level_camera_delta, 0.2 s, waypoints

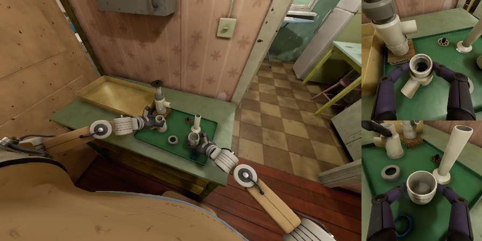R 73 572 344, -41 53 74, 87 0 49, 55, tips 0 -36 146, 0 35 146. L -123 531 447, 46 60 65, 81 0 -58, 40, tips 0 27 146, 0 -29 146. Base. Head 21 50. Camera 625, 0 77 64, 100 0 0

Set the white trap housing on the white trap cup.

R493512497501496500485t500523494i500466490 L500500500500500500485t500479493i500533487 B500500500
